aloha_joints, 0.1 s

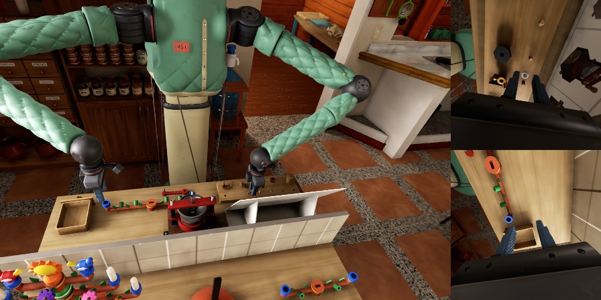R joints 85 71 -114 125 -109 67 -32, 560 -373 212, 0 0 -100, 100 0 0, 43. L joints 66 55 -114 122 51 -63 -11, 491 247 47, 0 0 -100, 100 0 0, 27. Torso joints 888. Base. Camera 1236 -127 975, -73 21 -65, 21 97 9
[1.149, 0.965, -1.987, 2.121, 0.890, -1.096, -0.194, 0.25, 1.485, 1.234, -1.991, 2.174, -1.900, 1.178, -0.554, 0.39, 0.888, 0.000, 0.000, 0.000]

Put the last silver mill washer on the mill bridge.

[1.147, 0.965, -1.987, 2.120, 0.888, -1.095, -0.193, 0.25, 1.485, 1.233, -1.991, 2.173, -1.900, 1.178, -0.554, 0.39, 0.888, 0.000, 0.000, 0.000]
